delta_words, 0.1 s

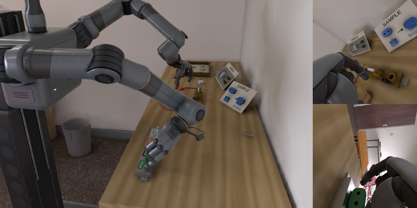R -35 541 778, -73 68 7, -24 -15 -96, 33, tips 17 12 124, 27 80 125, 6 44 74, -13 40 66. L 120 440 1259, -4 97 24, -70 15 -70, 39, tips 17 -8 123, 27 -84 125, 6 -44 75, -13 -40 67. Base. Camera 592, -1 40 91, 100 2 0

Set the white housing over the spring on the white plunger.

R right 6 up 23 near 2 tipaway 1 ccw 1 tipright 1 open 1t500499500i500501500m500500501r500500500 L right 18 down 5 away 27 tipnear 1 ccw 2 tipright 2 open 1t500500500i500500500m500500500r500500499 B500500500
